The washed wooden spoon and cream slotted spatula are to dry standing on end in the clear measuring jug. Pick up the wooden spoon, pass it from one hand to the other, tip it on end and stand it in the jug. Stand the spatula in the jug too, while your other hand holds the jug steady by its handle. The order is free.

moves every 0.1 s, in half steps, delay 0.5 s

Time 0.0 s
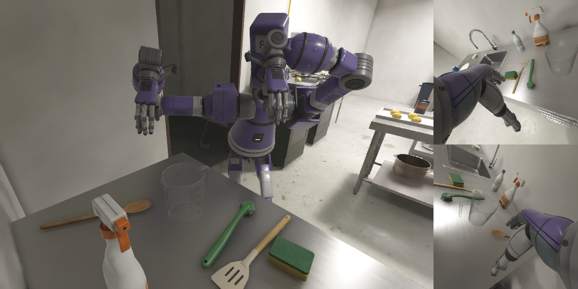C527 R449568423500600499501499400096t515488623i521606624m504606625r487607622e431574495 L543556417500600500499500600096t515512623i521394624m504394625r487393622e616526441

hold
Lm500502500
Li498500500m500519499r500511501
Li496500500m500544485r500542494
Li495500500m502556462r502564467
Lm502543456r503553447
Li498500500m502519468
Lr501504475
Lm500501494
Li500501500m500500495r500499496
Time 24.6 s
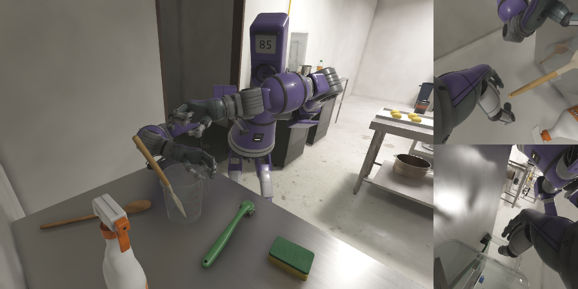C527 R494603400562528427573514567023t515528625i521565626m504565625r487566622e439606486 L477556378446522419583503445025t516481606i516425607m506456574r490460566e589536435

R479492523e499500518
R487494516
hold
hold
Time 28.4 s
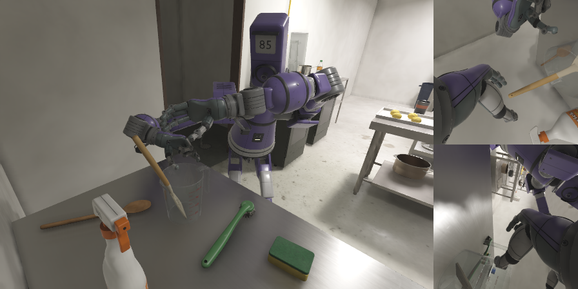C527 R477598411552541425582500557043t516506621i515585620m506544574r490541566e436603498 L478555379445525421583508445070t515495625i521410626m504408625r488409622e590536435

R455504473536538499500 L512498502517502504500t500498500
R454504471536540499500t500499500 L512496502516502502500t500499500m500501500
R456506470534540499500 L512498502517502504500t501485497i500508499m500503499
R455508468534540499500t500503500i500499500 L512496502517502504500t499500500i500501500m500501500
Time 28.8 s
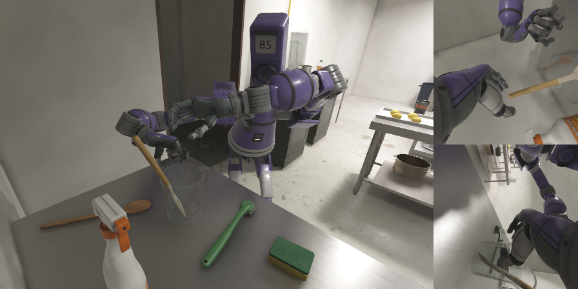C527 R467600405535561429593484533022t516520607i517571608m506544574r490541566e433595497 L481555379442533425582515444051t515485625i521419626m504419626r488421622e592534435

R453508469532542500500t500500499i500498499 L512498502517504504500t499504500
R452508467530542501500t500502499i500496499m500500497r500500497 L512496502517504504500t499509501
R452510465530544499500t500499500i500499500m501500500r501500500 L513498501519502503500
R452512465528544500500t500502500i500498500m500500499r500500499 L513496501519502503500
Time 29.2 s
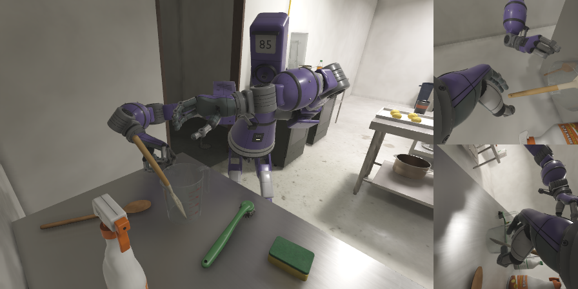C527 R457601400518579441598478500018t517523606i517568608m506543574r490541566e431584496 L483554380441540430580524446042t515480624i521424626m504423625r488424622e594533436

R450514466527546498500t501502501i500502501m500500502r500500502 L513498501519504505500
R450514466525546497500 L513498501519504505500
R450514466524546495500i500502500 L513498499519502505500
R450514466521546494500e519478449 L513496501519502503500
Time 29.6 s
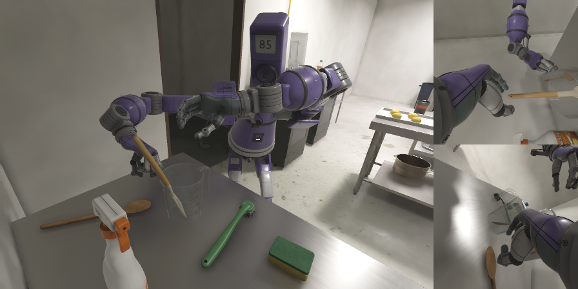C527 R446604394503591458592482466015t517524606i517566607m506543573r490541565e431571492 L485554380438546437578534447041t515481624i521425626m504424625r488424622e595533436

R449516464519548493500e517494450 L514498503519504503500
R450518466517546493500e516506453 L513498501519504505500
R454524471514542492500e514514454 L513498499517502506500
R460532475512536491500e512524461 L511498500514502503500
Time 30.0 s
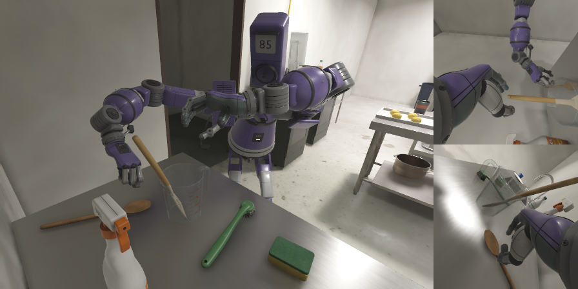C527 R435607388495597478575489435014t517526607i518567608m506543574r490541566e434558483 L488554381435553445576543451042t515482624i521425626m504424625r488424622e597532436

R472540483508526493500e507528469 L507498501512502502500
R483542490505514496500e505526481 L503498501507502501500
R492538497502506499500e501518491
R497526499
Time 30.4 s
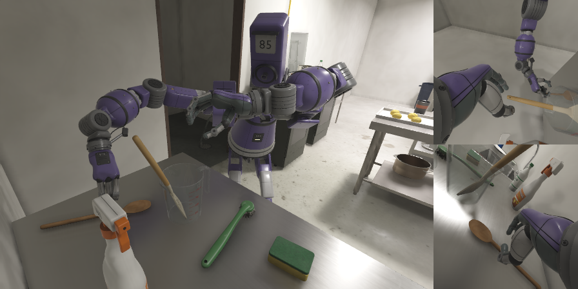C527 R424610381496600494548497413014t518527607i518568608m506543574r490541566e438555473 L491553382432557455573552456042t515482624i521425626m504424625r488424622e599533436

R498514501
hold
hold
hold
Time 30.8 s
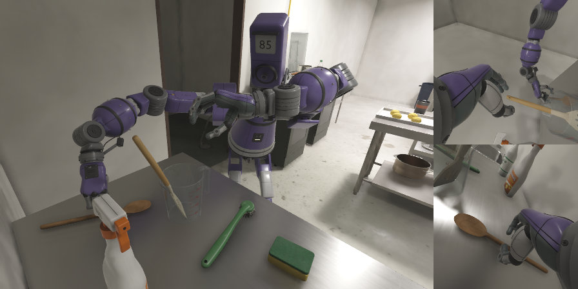C527 R419619378500600500533500406014t518527607i518568608m506543574r490541566e440560465 L492553382430559459572556459042t515482624i521425626m504424625r488424622e599533435

R500502500
R499506498
R499508496
R496510495
R497510497e500512496
R497510497e500512496
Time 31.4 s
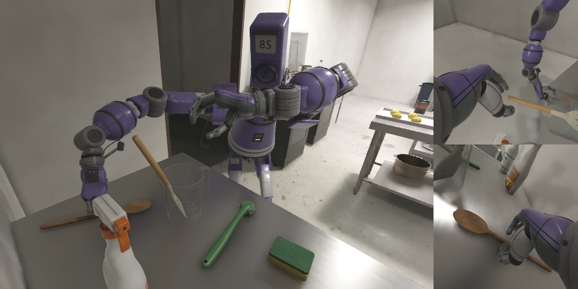C527 R419621378500600500533500406014t518527607i518568608m506543574r490541566e440562465 L492553382430559459572556459042t515482624i521425626m504424625r488424622e599533435

R497510499e499512496
R499510498e501506497
R500510500
R500508500
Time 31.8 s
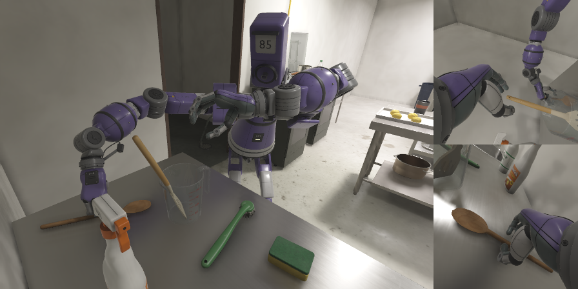C527 R419623378500600500533500406014t518527607i518568608m506543574r490541566e441563464 L492553382430559459572556459042t515482624i521425626m504424625r488424622e599533435

R500512500
R500512500
R500500500
hold
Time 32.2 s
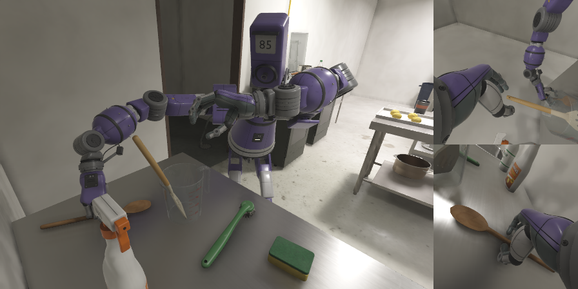C527 R418625377500600500533500406014t518527607i518568608m506543574r490541566e441565463 L492553382430559459572556459042t515482624i521425626m504424625r488424622e599533435

hold
hold
hold
hold
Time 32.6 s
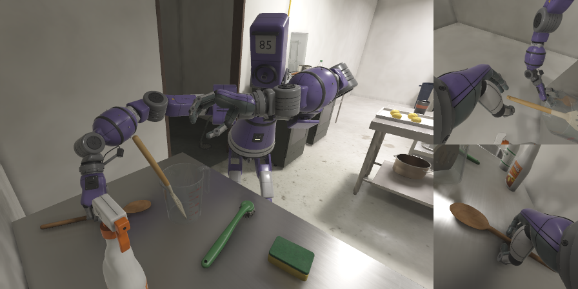C527 R418626377500600499533499406014t518527606i518567607m506543574r490541566e441566463 L492553382430559459572556459042t515482624i521425626m504424625r488424622e599533435

Rt500501500
Rt500505500i500495501
R500502500
R500504500i500495500
Ri501495500
Rt500501500i501495500
Rt500501500i501495500
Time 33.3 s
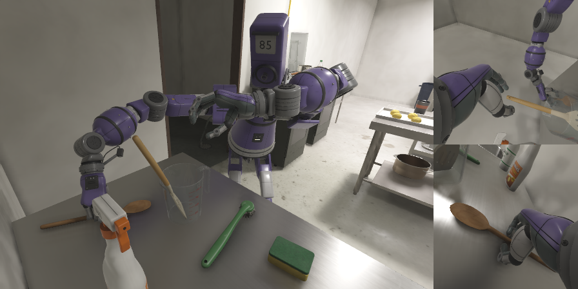C527 R418626377500600500533500406014t518527607i518568607m506543574r490541566e441565463 L492553382430559459572556459042t515482624i521425626m504424625r488424622e599533435

Rt500503500i500495500
Rt500503500i500495500
Rt500504500
Rt501503498i501497498r500500499
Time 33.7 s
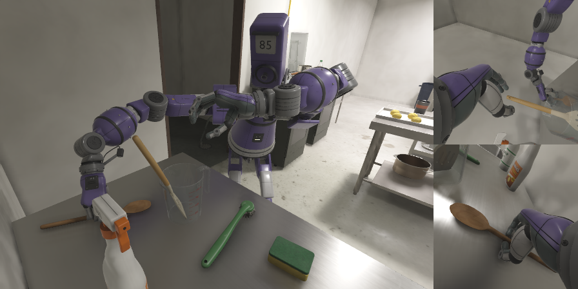C527 R418626377500600499533500406006t518532607i518561608m506543574r490541566e441565463 L492553382430559459572556459042t515482624i521425626m504424625r488424622e599533435

Rt501510494i502490494m500500497r500500497
R498502501t502517489i503484489
Rm500500497r500500497
R500500500t502517490i503484490m500500497r500500497
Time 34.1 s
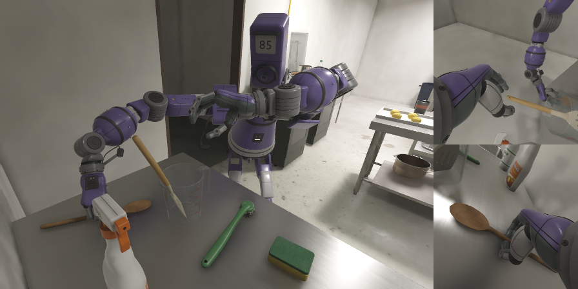C527 R418626377500600499533499406002t517534607i518557608m506543574r490541566e441565463 L492553382430559459572556459042t515482624i521425626m504424625r488424622e599533435

Rm500500497
Rm500500497r500500497
Rm500500497r500501497
R500498500
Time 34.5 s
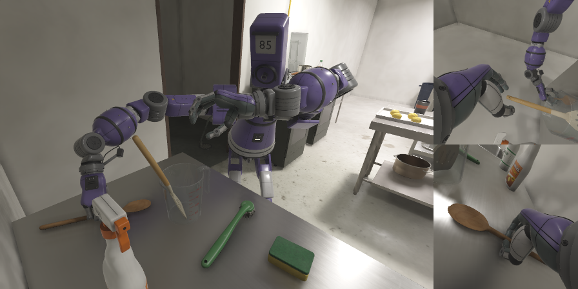C527 R418626377500600500533500406000t518536605i519555606m506543572r490541564e441566463 L492553382430559459572556459042t515482624i521425626m504424625r488424622e599533435

R500494500i503483490m500500497r500501497
R500480500
R500466500i503483489m500500497r500501498e498494505
R503448501 L499500503
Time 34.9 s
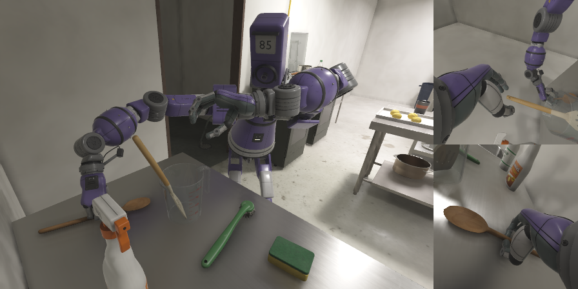C527 R418626377500600500533500406000t517536605i520555607m506543568r490541560e441565463 L492553382430559459572556459042t515482624i521425626m504424625r488424622e599533435

R507434506501500497500 L499500507503502501500t500499500m500501500r500501500
R517426517501496491500t503516491m500502499r500501499 L499498518509506501500
R531426529500490485500 L497496531515510500500m500501500
R544432540498486479500 L494496545521514498500
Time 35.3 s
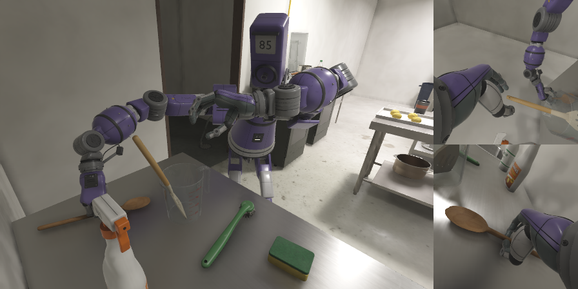C527 R418624377500600500533500406000t517536605i519555607m506543565r490542557e441565463 L492553382430559459572556459042t515482624i521425626m504424625r488424622e599533435

R555434551497482475500 L493498559525518499500
R560440558496480474500 L495496562530520499500
R565440560495480472500 L495494562532520498500
R566442562493480473500 L497494564532520498500
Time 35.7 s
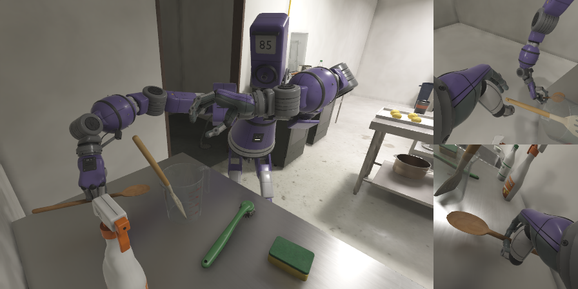C527 R421610379504600500535498406000t517536605i519555607m506544563r490543556e440561466 L492553385429561464570558460041t515481624i521425626m504425625r488425622e599533435

R565442560491480473500 L497494564530520499500
R568444561491480473500 L501492562532518498500
R568444561490482476500 L503492561531518496500e506502498
R568446561488480477500 L505490561531518496500e509506496
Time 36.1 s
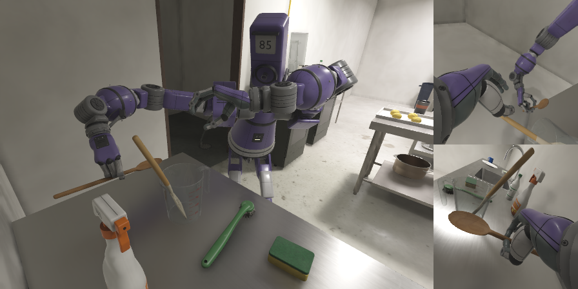C527 R433596390521598498545489412000t517536605i519555607m506545563r490543556e435560477 L491552397426566485566565463040t515481624i521425626m504425625r488425622e599531437

R568446561487480477500 L507490560531516496500e507502497
R570446562485480478500 L509490559533516496500
R571448564481480480500 L509488559533516496500
R567452559482480481500 L510488556531514496500
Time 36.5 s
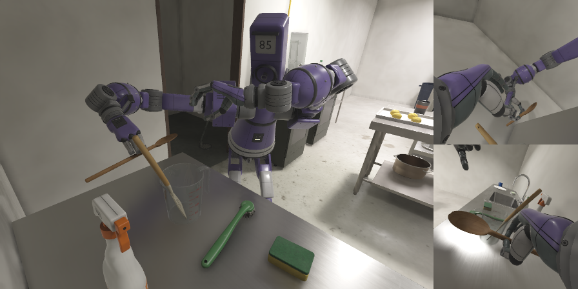C527 R448584402538592496554474420000t517536605i519555607m506545563r490543556e432567488 L490551412427568511563572470040t515481624i521425626m504425625r488425622e599530437

R561456555483480483500 L512490551529512497500e517510493
R550464545486484486500 L510490541523510497500e516512491
R535476529490490491500 L509494527514506499500
R519486516496494495500t504516492i504483487 L504496516508504499500
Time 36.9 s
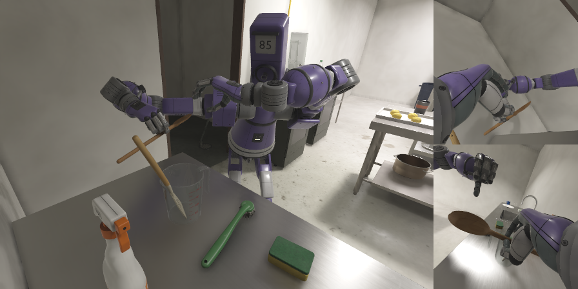C527 R463573415552585492559458431000t517536605i519555607m506545563r490543556e431576496 L492548425432565534562576479040t515481624i521425626m504425625r488425622e601530437

hold
R500500500499498498500
R500500500
hold
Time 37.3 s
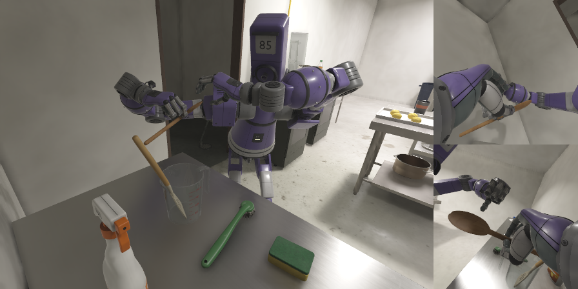C527 R475564425561579489562445444000t517536605i519555607m506545563r490543556e431584500 L494546436437558551562577488040t515481624i521425626m504425625r488425622e604532436

L498504501498500501500
L495510504497500503500
L490520508495502509500
L486528512494504511500i500502500m500501500r500501500
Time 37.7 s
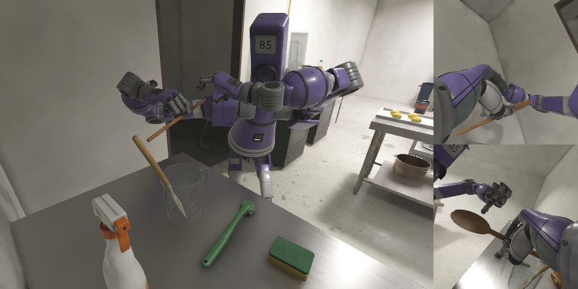C527 R476563427562577490562443446000t518536605i519555607m506545563r490543556e431585500 L495546437438557553562577490040t515481624i521425626m504425625r488425622e605532436

L481534516494504511500t500496500i500506500m500505500r500505500
L476536520493502509500
L474532521t500496500m500505500r500505500
L475526519499500503500t500496500
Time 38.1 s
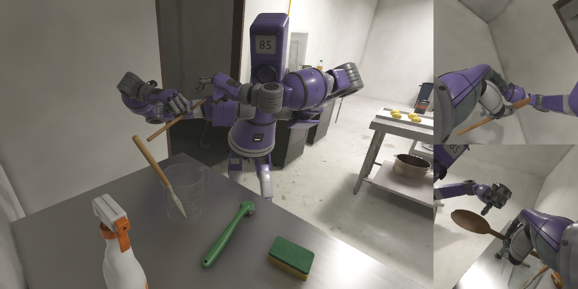C527 R476563427563577490562443446000t518536605i519555607m506545563r490543556e431585500 L494547438437557552561578488040t515481624i521425626m504425625r488425622e605532436

L480516514t501496499i500504499
L487510512t500501500i500501500
L494504507t500499500i500502500m500501500
Lt500492499i500504499m500503499
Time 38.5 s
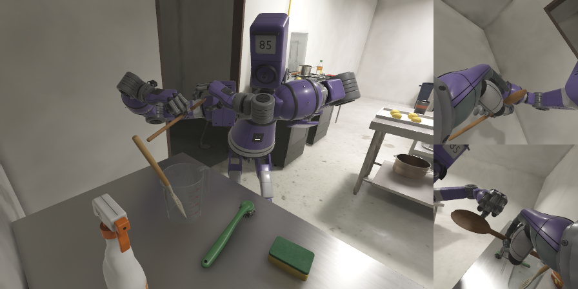C527 R476563427562577490562443446000t518536605i519555607m506545563r490543556e431585500 L490554441434555551555582483033t515478624i521431626m504430625r488429622e603539432

Lt500499501i500499500m499500500
Lt500496499i500503499m500502499r500506500
Lt500503501i500498501m500500501r500505500
Lt500497500i500503500m500504500r500505500
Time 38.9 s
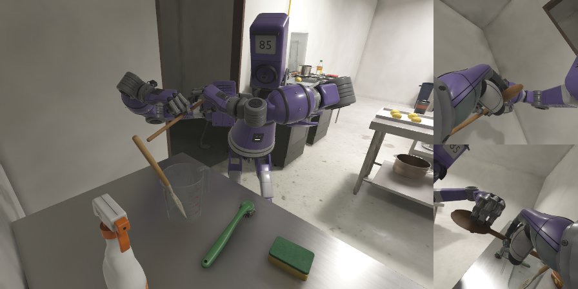C527 R476563427563577490562443446000t518536605i519555607m506545563r490543556e431585500 L486557444433554551554582483028t515475624i521433625m504432625r488431622e600542431

Li500503501r500505500
Lt500496500i500505500m500505500r500505500
Lt500496500i500505500m500505500r500505500
Li500506500m500505500r500505500
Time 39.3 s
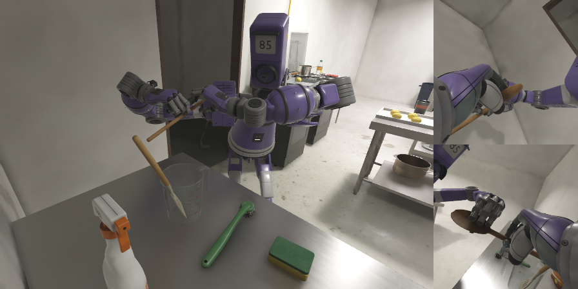C527 R476563427563577490562443446000t518536605i519555607m506545563r490543556e431585500 L486557444433554551554582483022t515472624i521435625m504433625r488434622e599542431

Lt500497500i500505500m500505500r500505500
Rt502516493 Lt500496500i500505500m500505500r500505500
Li500506500m500505500r500505500
Lt500501500i500506500m500505500r500500499
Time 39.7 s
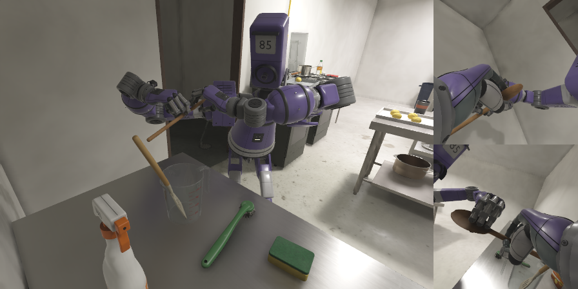C527 R476563427563577490562443446000t518536605i519555607m506545563r490543556e431585500 L486557444433554551554582483016t515469624i521438626m504438625r488440622e599542431

Lt500499500i500504500m500503500r500502499
Lt501488496i500505497m500502498r500503499
Lt502478492i500509495m501503497r500502499
Lt502480493i500507496r500503499
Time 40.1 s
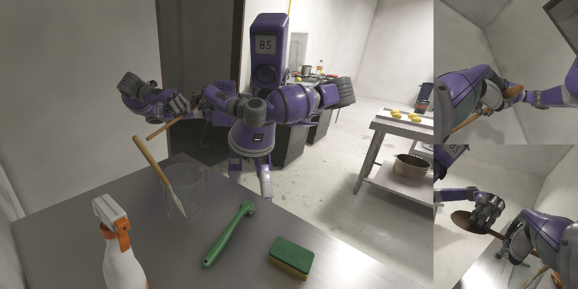C527 R476563427562577490562443446000t518536606i519555607m506545563r490543556e431585500 L486557444433554551554582483006t515466624i521444626m504444625r488445622e599542431

Lt502481493i499510496m501504498r501504498
L500502500t502479492i498512495m500505498
Lt502477491i498514494m500506498r501505498
Lm500506497
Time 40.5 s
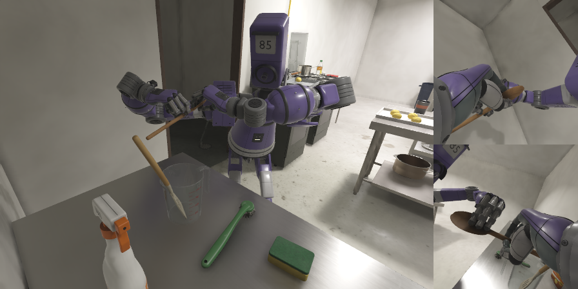C527 R476563427562577490562443446000t518536606i519555607m506545563r490543556e431585500 L486557444433554551554582483003t515465624i521448626m504447625r487445622e599542431

Rt502511495i503488492
Rt501503499i501497498
Rt500499500i500501500
Rt500499500i500501500
Rt500498499i500502499
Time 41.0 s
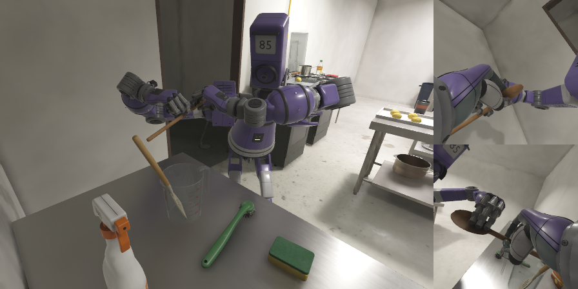C527 R476563427563577490562443446000t518536606i519555607m506545563r490543556e431585500 L486557444433554551554582483001t515463624i520447625m504446625r488445622e599542431

Rt500496501i499505500m500499502r500499502
Rt500491501i499511500m500499505r500499505 Li501516493r500501500
Rt500492500m500500506r500499505 Lt501485495i501512495m500503499r500499501
Rt500495499i499507500m500500506r500499505 Lt500485494
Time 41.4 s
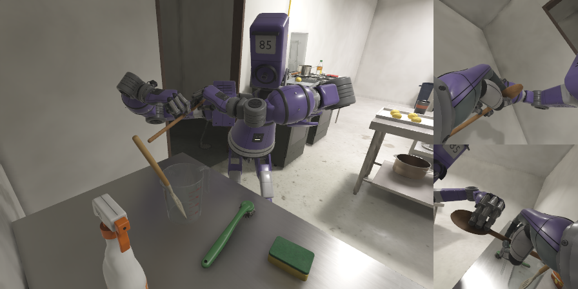C527 R476563427563577490562443446002t517534607i519557608m506545563r490543556e431585500 L486558444433554551554582483001t515463624i519447625m504446625r488445622e599542431

Rm500500506r500499505 Li497511495r500502499
R497498499t499497500i499504500m500499505r500499504
R492490501r500499503
R484480504r500499502 L499498498
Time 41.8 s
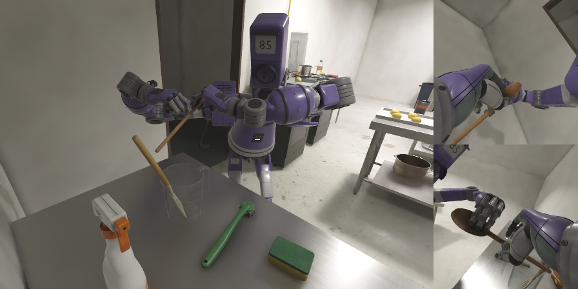C527 R476563427563577490562443446011t517528607i518564607m506544566r490542559e431585500 L486558444433554551554582483001t517463624i523447626m504447624r488448621e599542430

R474468506t500499500m500500501 L501494493502498499500
R471462507 L503488486507498497500
R476468510 L505474470516496496500
R483480511 L508462456524492495500
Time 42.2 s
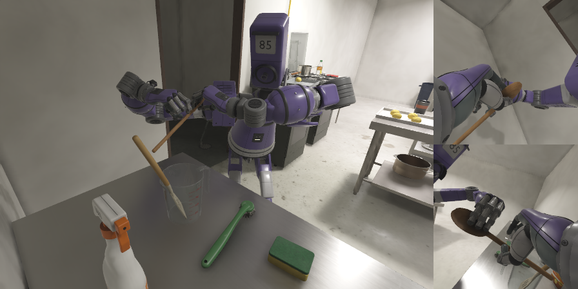C527 R476563427562577490562443446018t517524606i517570607m506544573r490541564e431585500 L486558444433554551554582483001t517463624i522446626m504447625r488447621e599542431

R492492512 L512454444530490494500
R499496513 L511450437535490495500t498484494i498512495
R501500513 L511452435536488494500t498483493
R501502513502498499500 L510456438536488492500t498484494
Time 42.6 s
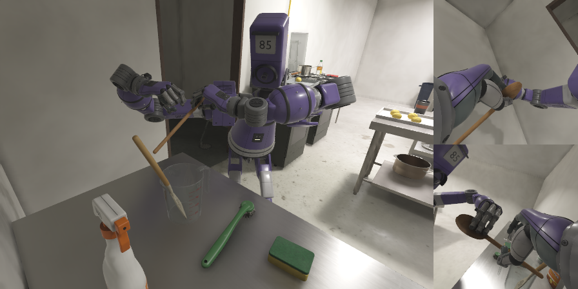C527 R471556428562577489562443446020t517522606i517571607m506544574r490540566e431581499 L486556442434553552556582487001t517463624i522446626m504447625r488447621e600541431

R499500513 L510456438538488491500t499483493i499513494
R501500513 L507458441538488493500t499480492i499514494m500504498r500502499
R500500511 L505462442536488494500t500478491i499516493
R500500511 L506466444536488494500m500505498r501503499
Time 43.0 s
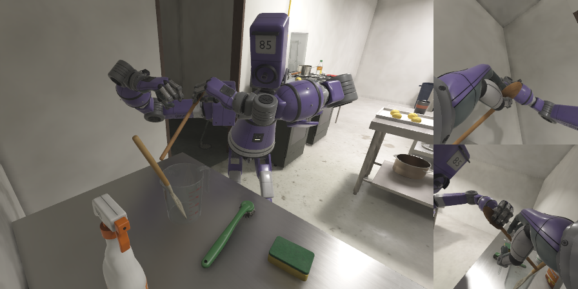C527 R469554431562577489562443446020t517522606i517571607m506544574r490540566e431581499 L488546430432544559559580509001t516463624i521446625m504447625r488447621e601540431

R498500512 L506468446536488494500r501502499
R501500513 L504470447536488492500t500480491m501504498
R501500513 L502472445536488492500t500478490
R500500511499498498500 L501474448536488494500r500501500
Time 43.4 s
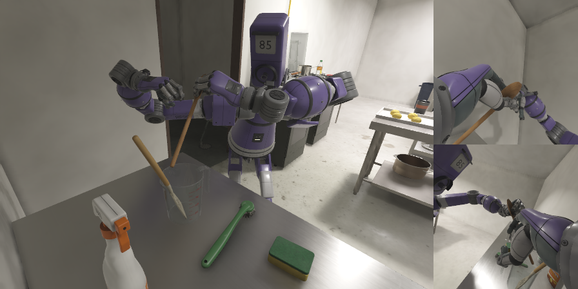C527 R469555434563577491562443446020t517522606i517571607m506544574r490540566e431583500 L490536418429531563562570535001t516463624i520446625m504447625r487448621e601538432

R500500511 L501476450536488494500t499479491
R500500511 L503476449536488494500t498485494i501513494m500503498r499500500e494502500
R500500511 L502480452536488494500t498486495i501513495r500501500e494506496
R500500511 L500482452536488494500t499484494i500514494r500502499e494508496
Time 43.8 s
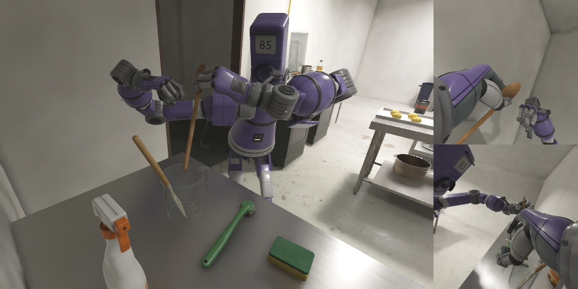C527 R469554436563577490562443446020t517522606i517571607m506544574r490540566e431585500 L491529406425518563561555557000t516462624i519446625m504448625r488449621e599537433

R499500509 L498482458534490493500t499482493e488504498
R499500509502500499500 L500486461530490494500t499484494i499511495m500503499e487502499
R500500506 L499490470523492497500e490502502
L500494483514496499500e494502500
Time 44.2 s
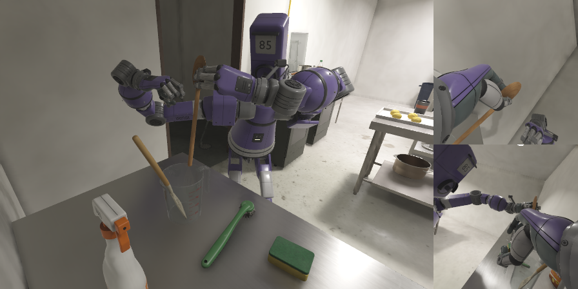C527 R469554438564577491562442447020t517522606i517571607m506544574r490540566e431586501 L491524395420505560558534574001t515463624i520446625m504447624r488448621e597536434

R501500502
hold
hold
L500500500
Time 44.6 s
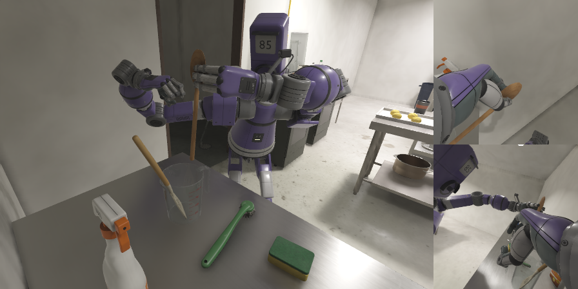C527 R469554440564577491562442447020t517522606i517571607m506544574r490540566e431588501 L491520386416495554553513583001t515463624i521447625m504447624r487448621e595537433

L500500500497498499500
L499502498493498499500
L499508498489498500500
L499522498485498500500e508520488
L502536499483498500500e517526484
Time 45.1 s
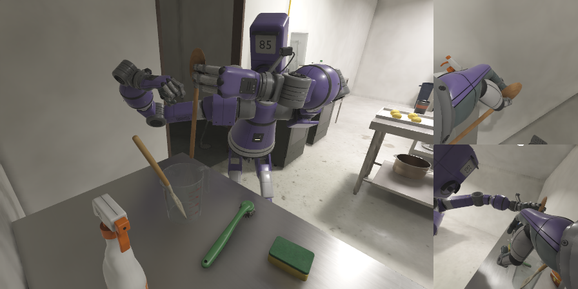C527 R470555441564576491562442447020t517522606i517571607m506544574r490540566e432588502 L491519385416493553553509584001t515463624i521447625m504447625r487448621e594537433

L506558500486498503500e529536480
L510574503491500506500
L512588504495500509500
L513590506497500508500
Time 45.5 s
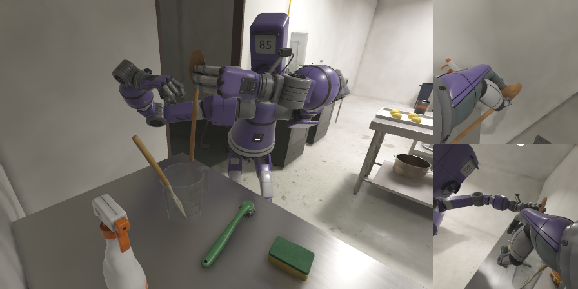C527 R469554441564576491562442447020t517522606i517571607m506544574r490540566e432588502 L490521384415497552552514585001t515463624i521447625m504447625r487448621e594538433

L513592506499500507500
L512584504499500507500
L512572504498502505500
L510562503498502505500
